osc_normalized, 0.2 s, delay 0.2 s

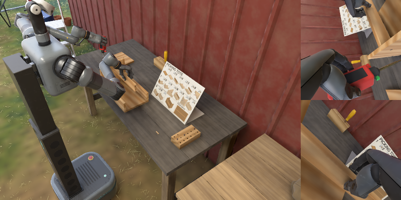R 545 24 984, -2 -17 -98, 99 -10 0, 13, tips 17 33 123, 25 62 125, 6 62 125, -14 63 121. L 557 343 1141, 67 32 -67, -44 90 -1, 35, tips 17 -19 124, 26 -70 124, 6 -70 124, -15 -69 121. Base. Camera -271 -1225 2048, 48 58 -66, 76 -65 -1

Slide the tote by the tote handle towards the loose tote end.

[0.003, 0.017, 0.143, 0.000, 0.000, 0.000, 0.58, -0.001, -0.018, -0.005, 0.001, 0.024, -0.004, 0.000, 0.014, -0.006, -0.001, 0.012, -0.001, 0.129, -0.096, 0.102, -0.043, 0.088, 0.003, 0.58, 0.000, 0.000, 0.000, 0.000, 0.000, 0.000, 0.000, 0.000, 0.000, 0.000, 0.000, 0.000, 0.000, 0.000, 0.000]
